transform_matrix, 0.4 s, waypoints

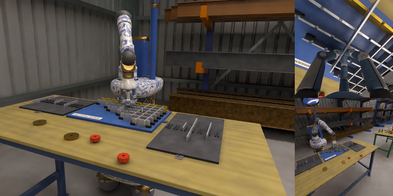R 466 211 913, -9 -6 -99, -1 100 -6, 1, tips 0 -10 146, 5 5 145, -6 5 144. Base. Camera 1424 710 1207, -90 -36 -23, -38 93 3
matrix: -0.995 -0.006 -0.095 0.466 0.000 0.998 -0.060 0.211 0.095 -0.060 -0.994 0.913; gripper: 0.001; thumb: 0.000 -0.010 0.146; index: 0.005 0.005 0.145; middle: -0.006 0.005 0.144
base: 0.000 0.000 0.000

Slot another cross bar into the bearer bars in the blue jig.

matrix: -0.996 -0.005 -0.093 0.465 0.000 0.998 -0.060 0.211 0.094 -0.059 -0.994 0.903; gripper: 0.000; thumb: 0.000 0.004 0.138; index: -0.009 -0.005 0.134; middle: 0.007 -0.003 0.135
